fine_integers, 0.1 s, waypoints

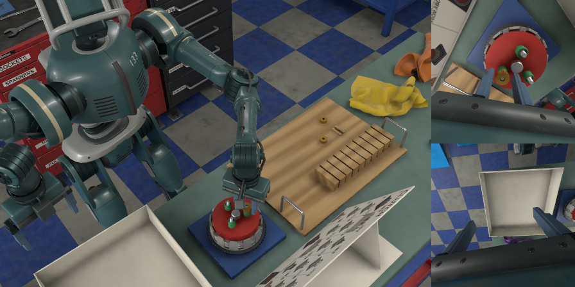R 360 -389 1187, 0 0 -100, 0 100 0, 110. L 560 19 992, 0 0 -100, -95 -30 0, 35. Base. Camera 1023 -509 2032, -49 46 -74, 73 68 -6
36019,-38907,118683,1,31412,17,11000,56030,1915,99225,25334,-18544,-30,3450,0,0,0

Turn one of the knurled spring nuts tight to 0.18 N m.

36026,-38907,118695,2,31411,20,11000,56091,1998,99291,26251,-17225,-26,3450,25,13,2
